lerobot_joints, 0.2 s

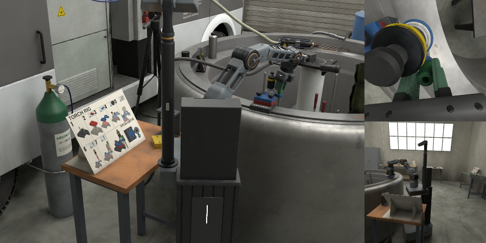R joints 51 37 67 14 78 -103, 443 -394 1137, 17 18 -97, 76 -65 1, 23. Torso joints 574. Base. Camera -1694 105 1949, 90 0 -43, 1 -100 1
{"j1.pos": 50.6, "j2.pos": 37.4, "j3.pos": 66.6, "j4.pos": 14.4, "j5.pos": 78.3, "j6.pos": -103.3, "grip.pos": 24, "t1.pos": 574.4, "forward.pos": 0.0, "left.pos": 0.0, "turn_left.pos": 0.0}

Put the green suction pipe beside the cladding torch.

{"j1.pos": 50.6, "j2.pos": 37.4, "j3.pos": 66.7, "j4.pos": 14.4, "j5.pos": 78.2, "j6.pos": -103.3, "grip.pos": 37, "t1.pos": 574.2, "forward.pos": 0.0, "left.pos": 0.0, "turn_left.pos": 0.0}
